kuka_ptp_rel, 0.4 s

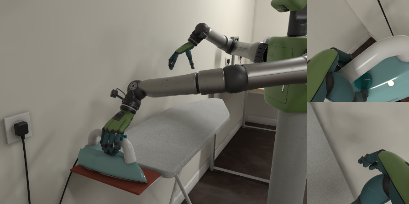R joints 102 85 -80 125 80 -79 40, 450 -357 1163, 0 0 -100, 100 2 0, 96, tips 15 -12 123, 21 106 124, 4 106 125, -13 107 122, -28 104 102. L joints 85 7 -101 32 59 -69 83, 790 198 956, 3 -1 -100, -69 -73 -2, 35, tips 15 -23 124, 21 -73 126, 4 -73 124, -13 -69 122, -27 -70 109. Camera 720 1071 1356, -8 -96 -26, -100 8 0

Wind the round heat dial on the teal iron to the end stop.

R: PTP_REL {A1 -0.04, A2 0.11, A3 -0.02, A4 -0.06, A5 0.04, A6 0.10, A7 -0.14}
L: PTP_REL {A1 0.65, A2 10.78, A3 1.05, A4 13.79, A5 3.04, A6 15.25, A7 -23.73}
L: GRIP(17.9)
L: SET_thumb({thumb_x -0.2, thumb_y -0.5, thumb_z 0.1})
L: SET_index({index_x 0.0, index_y 1.8, index_z -0.4})
L: SET_middle({middle_x 0.0, middle_y 1.5, middle_z -0.2})
L: SET_ring({ring_x 0.0, ring_y 1.6, ring_z 0.0})
L: SET_little({little_x 0.1, little_y 2.2, little_z 0.0})
